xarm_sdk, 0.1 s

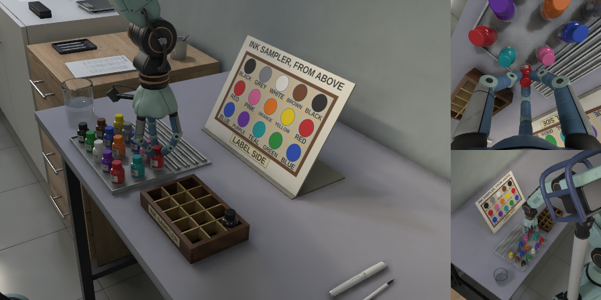R 434 176 813, 0 0 -100, 71 70 0, 16, tips 0 -16 146, 13 7 146, -15 8 146. Base. Camera 479 -731 1343, 10 86 -51, 100 -9 4
arm.set_servo_cartesian([434.3, 175.9, 813.4, 179.9, 0.1, 134.5])
arm.set_gripper_position(93)
arm.move_thumb(0.0, -15.6, 146.1)
arm.move_index(13.0, 7.4, 146.5)
arm.move_middle(-14.6, 8.2, 146.1)
base.move(0.0, 0.0, 0.0)

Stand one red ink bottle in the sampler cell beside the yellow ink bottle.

arm.set_servo_cartesian([434.3, 173.6, 841.4, 180.0, 0.1, 134.5])
arm.set_gripper_position(3)
arm.move_thumb(0.0, -7.3, 141.8)
arm.move_index(1.4, 0.8, 140.1)
arm.move_middle(-5.1, 2.5, 140.8)
base.move(-0.1, 0.0, 0.0)
